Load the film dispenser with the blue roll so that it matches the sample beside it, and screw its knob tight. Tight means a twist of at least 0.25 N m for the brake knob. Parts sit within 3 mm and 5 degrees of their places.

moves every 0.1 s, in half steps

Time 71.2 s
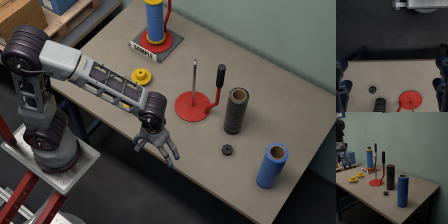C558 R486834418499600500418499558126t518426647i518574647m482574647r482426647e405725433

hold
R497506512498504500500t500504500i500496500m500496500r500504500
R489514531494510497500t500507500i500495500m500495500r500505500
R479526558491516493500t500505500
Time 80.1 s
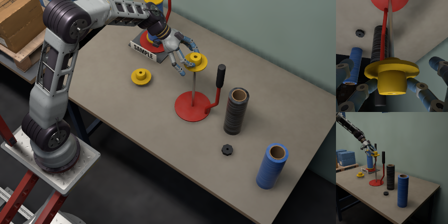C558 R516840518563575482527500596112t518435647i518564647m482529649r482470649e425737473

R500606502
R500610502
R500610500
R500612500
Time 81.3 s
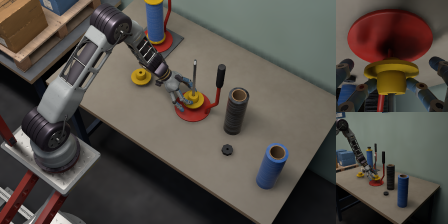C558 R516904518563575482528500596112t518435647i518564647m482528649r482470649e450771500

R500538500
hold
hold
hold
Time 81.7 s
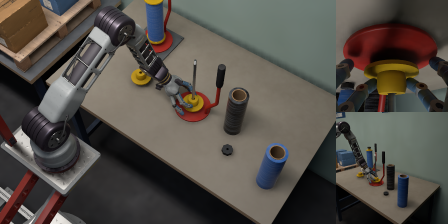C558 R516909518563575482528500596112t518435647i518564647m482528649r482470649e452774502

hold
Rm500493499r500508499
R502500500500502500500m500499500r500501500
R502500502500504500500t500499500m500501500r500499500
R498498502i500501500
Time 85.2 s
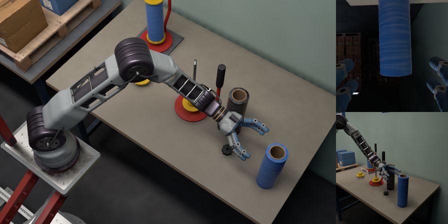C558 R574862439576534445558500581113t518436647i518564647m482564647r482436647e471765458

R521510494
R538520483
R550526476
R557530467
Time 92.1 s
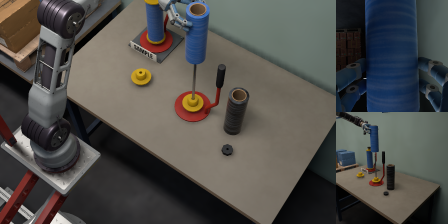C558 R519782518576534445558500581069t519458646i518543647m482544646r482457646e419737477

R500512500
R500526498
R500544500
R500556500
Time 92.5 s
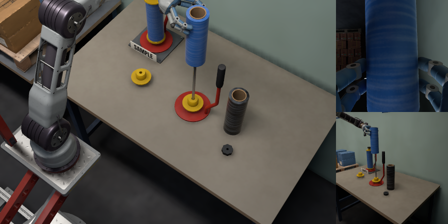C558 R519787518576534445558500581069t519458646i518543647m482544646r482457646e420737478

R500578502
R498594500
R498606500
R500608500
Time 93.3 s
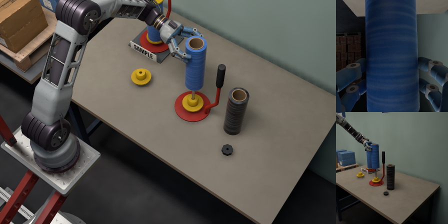C558 R519827518576534445558500581069t519458646i518543647m482544646r482457646e429748490

R500604502
R500598500
R498578500
R498556500
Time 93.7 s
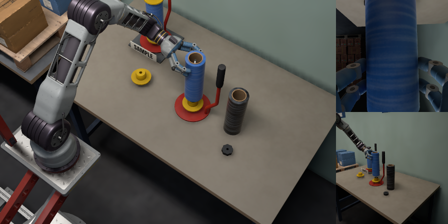C558 R519847518576534445558500581069t519458646i518543647m482544647r482457646e435757499

R498528500
hold
R500498500
hold
hold
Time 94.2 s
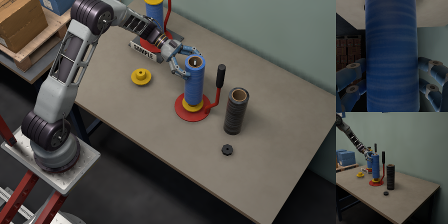C558 R519851518576534445558500581069t519458646i518543647m482544646r482457646e436759500

R498500500
R498508502
R498518502
R500524502
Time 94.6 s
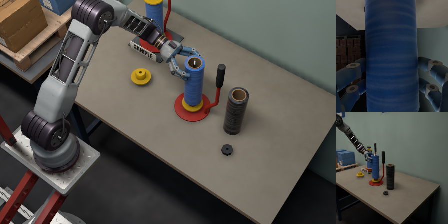C558 R519854518576534445558500581069t519458646i518543647m482544646r482457646e436760501

R500526500
R500528500
R500528500
R500522500
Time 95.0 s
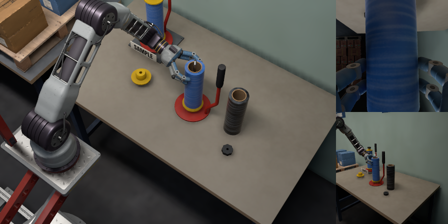C558 R519860518576534445558500581069t519458646i518543647m482544646r482457646e438763503

R500514500
hold
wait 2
R500498500
hold
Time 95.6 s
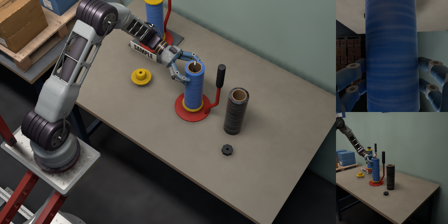C558 R519861518576534445558500581069t518458646i518543647m482544646r482457646e438764504

hold
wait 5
Rt500528493i500460489m500459489r500540489
R500504500500502500500t500514498i500480497m500479497r500520497
R500506500t500499500i500500501m500500501r500500501
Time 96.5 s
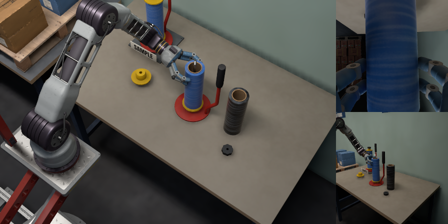C558 R519861518576534445559500581070t518458646i518544647m482545646r482456646e438764504

R500506500500504500500i500501500m500501500r500499500
hold
R500506500500504500500t500499500r500500499
R496502500i500501500m500501500r500499500
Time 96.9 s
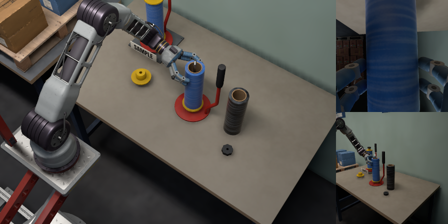C558 R519861518575534443561500579074t518456646i518546647m482547647r482454646e439765505

R485496511t500494500i500504500m500504500r500495500
R468486521t500491500i500509500m500509500r500492500
R457480534502500500500t500489500i500510500m500511500r500490500
R451482536508500503500t500490500i500511500m500511500r500489500
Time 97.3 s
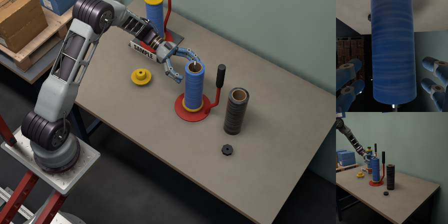C558 R514859522575534443561500579091t518447647i518554647m482555647r482447646e435764506

R455494532519496508500t500489500i500510500m500510500r500489500
R460510524535494513500
R462524519552490521500m500503500
R460534520566490528500
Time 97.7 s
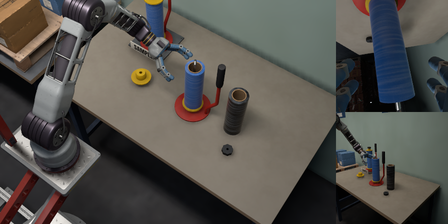C558 R505861528573552456558487580111t518436647i518563647m482564647r482437646e429756502

R456540518573492533500m500499500
R456544518575492537500
R455544512574494543500
R453544510572496547500
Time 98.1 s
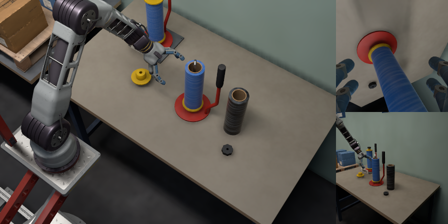C558 R494872533554584498562461568111t518436646i518563647m482564647r482437646e427745488

R451546506572498549500
R451546506570498548500
R453548508568498550500
R453550512568498552500
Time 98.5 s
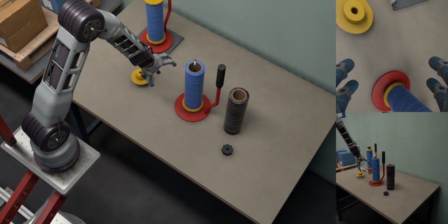C558 R484881536524588540576457549111t518436646i518563647m482564647r482437646e432742478

R453552512567500554500
R452548516565500554500
R454546518563500556500
R456542516563500556500
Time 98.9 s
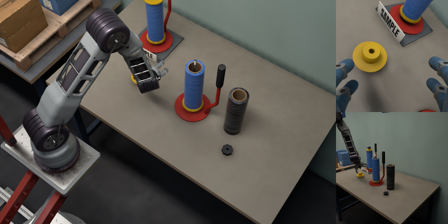C558 R473889540495567574591472531111t518436646i518563647m482564647r482437646e451754478

R459540512563500556500
R459536508559500554500
R466534503550500547500
R472530501539498536500
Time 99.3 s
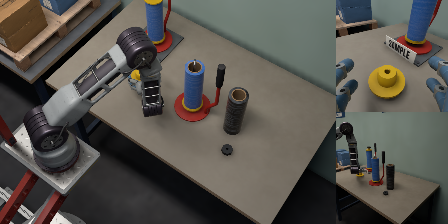C558 R465894542479531593597494524111t518436646i518563647m482564647r482437646e471777480

R479532508524498524500
R487530515513500513500
R493518513506500505500
R497508506
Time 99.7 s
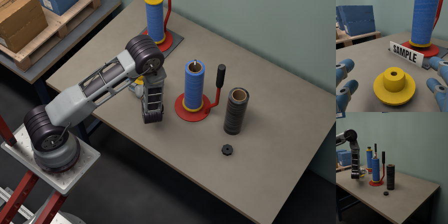C558 R463898545476521595597500524111t518436646i518563647m482564647r482437646e476790484

hold
hold
hold
R501512510
R500526522
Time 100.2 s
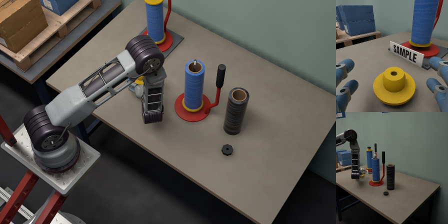C558 R463899545476521595597500524111t518436646i518563647m482564647r482437646e477791484

R497538536
R494542540
R493538535
R494528526
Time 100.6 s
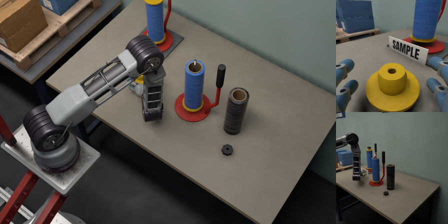C558 R462907552476521595597500525111t518436646i518563647m482564647r482437646e476799491

R497514514
hold
hold
hold
Rm500488502r500513502
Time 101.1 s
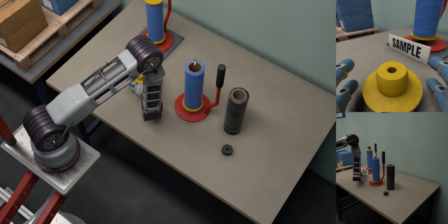C558 R461909554476521595597500524111t518436646i518563647m482564647r482437646e475801493

Rm500484502r500516502
Rm500484502r500516502
Rm500484501r500516501
Rm500484500r500516500
Rm500484500r500516500
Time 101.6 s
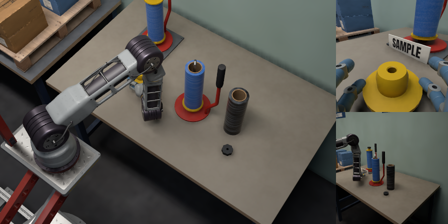C558 R461909554476521595597500524111t518436647i518563647m482551649r482449648e475801493

hold
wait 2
R500480500
R502456500500500498500
R506426497501500484500
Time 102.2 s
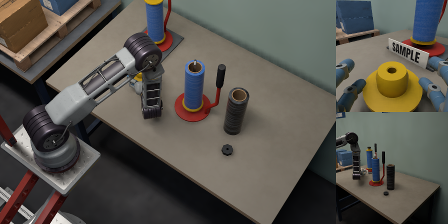C558 R461903554476521595597499524111t518436647i518563647m482551649r482449648e474797492

R515406491503498466500
R526392484503498444500
R534392477502500430500
R537396473503500422500
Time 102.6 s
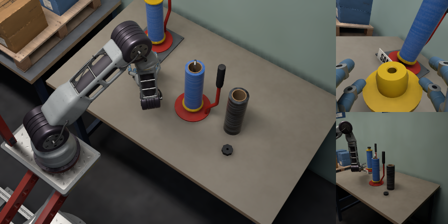C558 R466885551484526595591466525111t518436647i518563647m482551649r482449648e467775485

R539402471501500420500
R539404469501500420500
R541400466499502420500
R541398466499502418500
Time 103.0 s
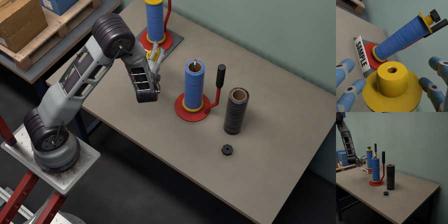C558 R475866545500530596559423524111t518436647i518563647m482551649r482449648e455755473

R543396466499504418500
R543396464499506420500
R543394464497508419500
R543398464497508419500
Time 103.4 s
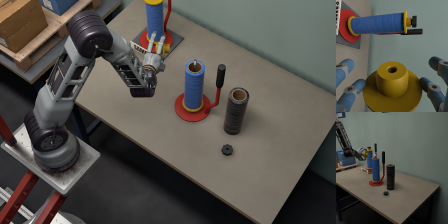C558 R485842537522524595502403524111t518436647i518563647m482551649r482449648e441741462

R541404464495508419500
R541410464493510421500
R541418464491512421500
R543430466489512421500
